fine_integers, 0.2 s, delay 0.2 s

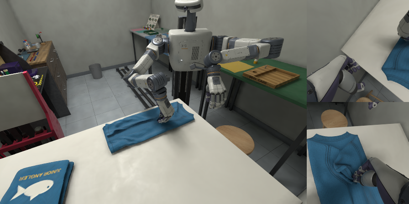R 592 -207 834, -18 -38 -91, 41 81 -42, 0, tips 15 42 126, 22 50 126, 2 50 127, -13 47 122, -28 49 110. L 561 44 903, 0 0 -100, -100 -8 0, 42, tips 15 -18 124, 21 -75 126, 4 -76 125, -12 -76 122, -27 -78 109. Base. Camera 1184 -205 1362, -81 -6 -58, -4 100 -5
59152,-20695,83361,-6876,-28986,6423,0,1491,4173,12569,2244,4988,12557,242,5018,12699,-1261,4732,12192,-2776,4899,10950,56087,4441,90324,-23029,21357,-17,4193,1497,-1846,12447,2126,-7514,12568,368,-7564,12539,-1250,-7610,12177,-2738,-7770,10896,0,0,0

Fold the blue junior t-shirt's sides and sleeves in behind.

58776,-21383,84494,-7045,-29807,3738,0,1646,6427,11727,1984,3735,12070,422,4154,12276,-1261,4741,12194,-2757,4942,10869,56086,4436,90324,-23060,21351,12,4206,1492,-1884,12414,2129,-7452,12521,364,-7561,12544,-1252,-7592,12174,-2726,-7805,10872,-9,-3,0
